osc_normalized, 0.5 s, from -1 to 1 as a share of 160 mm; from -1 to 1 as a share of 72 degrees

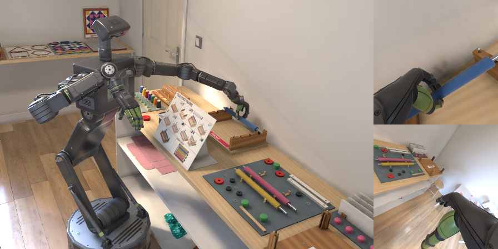R 402 -268 1171, 0 0 -100, 100 -8 0, 96, tips 15 -12 123, 21 106 124, 4 106 125, -13 107 122, -28 104 102. L 556 593 916, 0 0 -100, -49 -87 0, 23, tips 15 -25 124, 24 -62 125, 6 -62 125, -10 -43 56, -22 -42 51. Base. Camera 1300 -1359 1857, -45 78 -44, 85 52 6

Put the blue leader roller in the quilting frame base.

[0.000, 0.000, 0.000, 0.000, 0.000, 0.000, -1.00, 0.000, 0.000, 0.000, 0.000, 0.000, 0.000, 0.000, 0.000, 0.000, 0.000, 0.000, 0.000, 0.000, 0.000, 0.000, -0.002, -0.002, -0.060, 0.000, 0.000, 0.000, 0.83, 0.000, 0.000, 0.000, 0.000, 0.000, 0.000, 0.000, 0.000, 0.000, 0.000, 0.000, 0.000, 0.000, 0.000, 0.000, 0.000, 0.000, 0.000]
